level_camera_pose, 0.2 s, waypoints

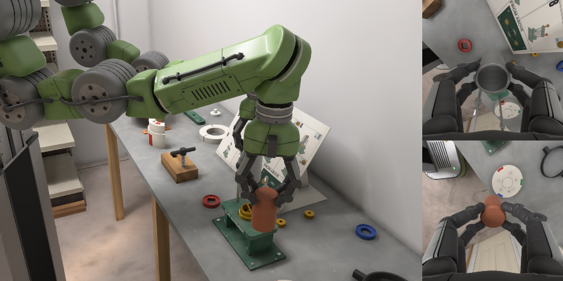R 108 417 600, 0 100 0, 99 0 -13, 26, tips 19 -20 147, 18 22 147, -18 23 146, -18 -21 147. L 131 534 998, 0 100 -1, 99 0 -12, 41, tips 19 28 146, 18 -29 146, -18 -28 146, -18 28 146. Base. Camera 756, 1 46 89, 100 -2 0
R527604400500600500599500487026t500500500i500500500m500500500r500500500 L533634499500600499599500488041t500500500i500500500m500500500r500500500 B500500500

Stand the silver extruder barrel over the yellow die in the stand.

R527604399500600500599500487011t500508498i501488497m501486496r501514496 L533633499500600500599500488027t500483494i501525492m501524492r501476492 B500499500
